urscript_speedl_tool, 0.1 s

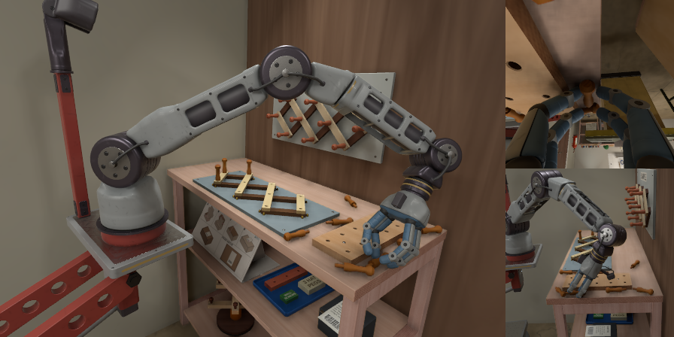R 286 346 547, -49 82 -31, 53 0 -85, 19, tips 18 -18 147, 18 17 146, -18 18 147, -18 -18 146. Base. Camera 371, 1 28 96, 100 -2 0

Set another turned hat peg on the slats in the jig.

speedl(in_tool([0.000, 0.000, 0.000, 0.00, 0.00, 0.00]), a=5)
rq_move(229)
set_thumb([0.000, 0.026, 0.000])
set_index([0.000, -0.028, -0.001])
set_middle([0.000, -0.031, 0.000])
set_ring([0.000, 0.026, 0.000])
set_base([0.000, 0.000, 0.00])
